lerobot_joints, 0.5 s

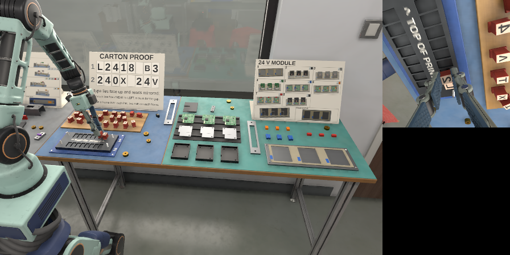R joints 9 32 14 115 -30 46 -64, 434 -50 49, -13 -24 -96, 99 -1 -13, 20. Torso joints 337. Base. Camera -456 -591 746, 80 10 -59, 11 -99 -2
{"j1.pos": 9.5, "j2.pos": 32.4, "j3.pos": 14.0, "j4.pos": 114.9, "j5.pos": -29.7, "j6.pos": 46.0, "j7.pos": -64.1, "grip.pos": 15, "t1.pos": 336.6, "forward.pos": 0.0, "left.pos": 0.0, "turn_left.pos": 0.0}

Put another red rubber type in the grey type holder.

{"j1.pos": 12.0, "j2.pos": 32.1, "j3.pos": 15.1, "j4.pos": 116.1, "j5.pos": -28.4, "j6.pos": 42.3, "j7.pos": -66.1, "grip.pos": 8, "t1.pos": 336.6, "forward.pos": 0.0, "left.pos": -0.1, "turn_left.pos": 0.0}
